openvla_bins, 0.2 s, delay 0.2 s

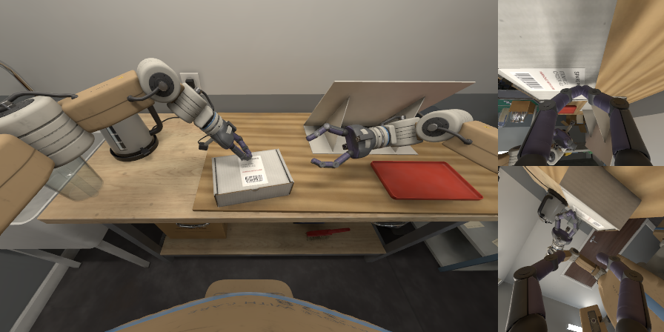R 182 -47 464, -98 18 10, 16 98 -15, 49, tips 0 -33 146, 0 33 147. L -2 -38 540, 60 45 67, -18 -73 65, 0, tips 0 7 145, 0 -4 146. Base. Head 0 48. Camera 483, 0 -66 -75

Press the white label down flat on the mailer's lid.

128 128 128 128 128 128 100 128 128 128 128 128 128 128 130 130 128 128 128 0 128 128 128 128 127 128 128 128 128 128 128
